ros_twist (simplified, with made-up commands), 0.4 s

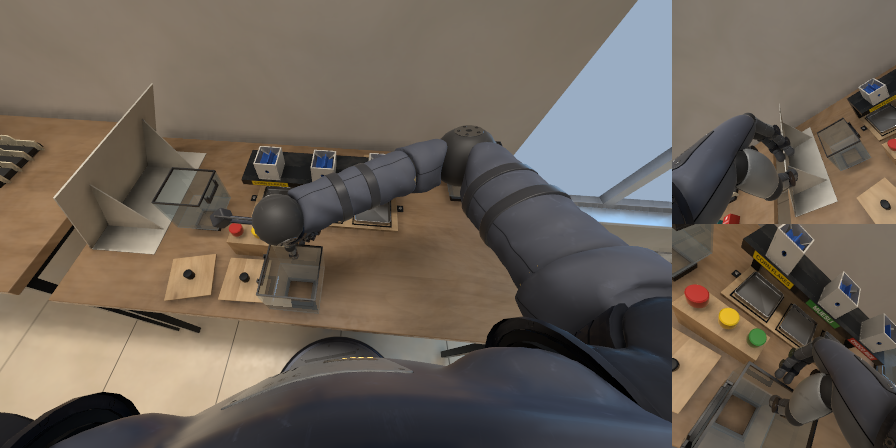R 380 37 895, -21 5 -98, 94 -25 -21, 22, tips 15 28 124, 23 65 125, 7 65 126, -10 40 66, -21 39 59. L 399 410 1176, 25 -4 -97, -95 16 -25, 16, tips 15 -31 124, 24 -62 125, 7 -62 125, -9 -40 66, -21 -39 60. Base. Camera 118 -11 1405, 52 -8 -85, -16 -99 0

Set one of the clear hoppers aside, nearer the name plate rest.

right_twist: {linear: {x: 0.001, y: 0.001, z: -0.004}, angular: {x: 0.00, y: 0.00, z: 0.00}}
right_gripper: {position: 0.013}
right_thumb: {thumb_x: 0.000, thumb_y: 0.012, thumb_z: 0.000}
right_index: {index_x: 0.000, index_y: -0.010, index_z: 0.000}
right_middle: {middle_x: 0.000, middle_y: -0.015, middle_z: 0.000}
right_ring: {ring_x: 0.000, ring_y: 0.000, ring_z: 0.000}
right_little: {little_x: 0.000, little_y: 0.000, little_z: 0.000}
left_twist: {linear: {x: 0.000, y: 0.000, z: 0.000}, angular: {x: 0.00, y: 0.00, z: 0.00}}
left_gripper: {position: 0.016}
left_thumb: {thumb_x: 0.000, thumb_y: 0.000, thumb_z: 0.000}
left_index: {index_x: 0.000, index_y: 0.000, index_z: 0.000}
left_middle: {middle_x: 0.000, middle_y: 0.000, middle_z: 0.000}
left_ring: {ring_x: 0.000, ring_y: 0.000, ring_z: 0.000}
left_little: {little_x: 0.000, little_y: 0.000, little_z: 0.000}
cmd_vel: {linear: {x: 0.000, y: 0.000}, angular: {z: 0.000}}
